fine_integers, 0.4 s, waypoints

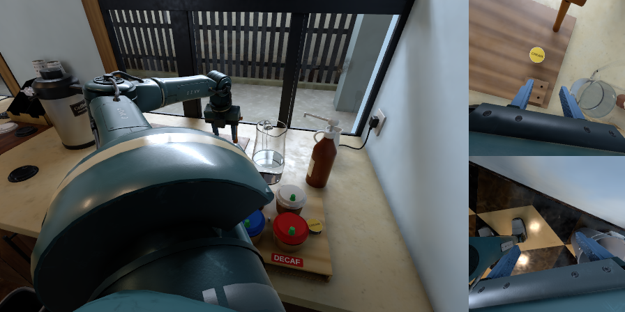R 91 -360 488, 0 -1 -100, 2 -100 1, 110. L 262 733 1006, 15 21 -97, 85 -53 1, 52. Base. Head 70 36. Camera 59 82 1417, 28 76 -59, 94 -34 0
9111,-35974,48794,31269,303,20,11000,26172,73294,100597,-26302,-14615,-3505,5204,0,0,0,12214,6366

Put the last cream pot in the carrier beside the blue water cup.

9108,-35964,48787,31272,302,20,11000,26454,80924,95556,-25750,-15189,-3520,5203,12,1,-3,12211,6366
